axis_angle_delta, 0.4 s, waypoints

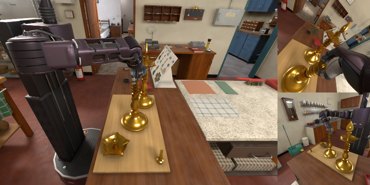R 506 -121 1104, 0 1 -100, 17 98 1, 23, tips 12 21 104, 20 56 105, 5 56 105, -9 36 47, -18 36 43. Base. Camera 591 -657 1395, -10 83 -55, 99 15 3

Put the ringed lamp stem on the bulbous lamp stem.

position: 0.0 0.0 -0.6; rotation: 0.39 -0.91 -0.16 0.3; gripper: 0.8; thumb: 0.2 2.6 -1.0; index: -0.2 -1.3 -0.5; middle: -0.1 -1.3 -0.6; ring: 0.0 -0.1 0.0; little: 0.0 0.0 0.0
base: 0.0 0.0 0.0
